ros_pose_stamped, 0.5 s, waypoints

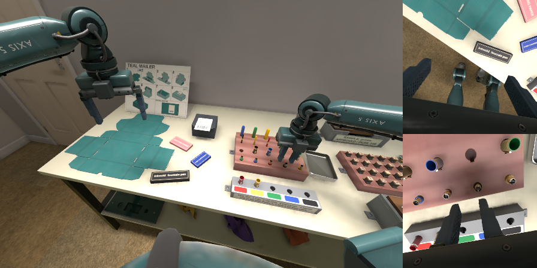R 406 -381 105, 0 0 -100, -39 -92 0, 28. L 506 139 281, 0 0 -100, 0 -100 0, 110. Base. Camera 113 -16 514, 76 -14 -64, -19 -98 0
right_pose: {position: {x: 0.4059, y: -0.3809, z: 0.1045}, orientation: {x: -0.980, y: 0.200, z: 0.000, w: 0.000}}
right_gripper: {position: 0.0278}
left_pose: {position: {x: 0.5059, y: 0.1390, z: 0.2811}, orientation: {x: 1.000, y: 0.000, z: 0.001, w: 0.000}}
left_gripper: {position: 0.1100}
base: {forward: 0.0000, left: 0.0000, turn_left: 0.000}

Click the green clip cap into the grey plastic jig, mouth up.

right_pose: {position: {x: 0.4366, y: -0.4673, z: 0.0984}, orientation: {x: -0.980, y: 0.201, z: -0.001, w: -0.002}}
left_pose: {position: {x: 0.5060, y: 0.1391, z: 0.2808}, orientation: {x: 1.000, y: 0.000, z: 0.000, w: 0.000}}
base: {forward: -0.0001, left: -0.0001, turn_left: 0.000}
